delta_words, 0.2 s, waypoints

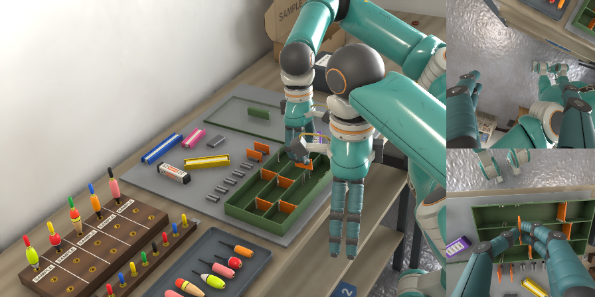R 113 751 1045, 3 99 -11, -58 -7 -81, 0, tips 0 -8 145, 12 7 146, -12 7 146. L 135 567 636, 0 100 0, 28 0 96, 126, tips 0 75 145, 12 -74 147, -12 -74 147. Base. Camera 1626, -5 56 83, 100 9 0

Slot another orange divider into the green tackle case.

R right 14 down 8 near 10 tipnear 1 tipright 1t500515493i500489494m500487494 L right 0 B500500500
